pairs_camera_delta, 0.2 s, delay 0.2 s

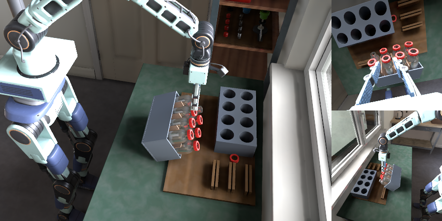R 107 -38 1214, -1 67 74, -16 73 -66, 45. Base. Camera 1101, 1 -66 -75

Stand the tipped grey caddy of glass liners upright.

position x=-1 y=+4 z=+7 rotation rx=+0.3 ry=+0.4 rz=+0.5 | base forward=+0 left=+0 turn_left=+0.0
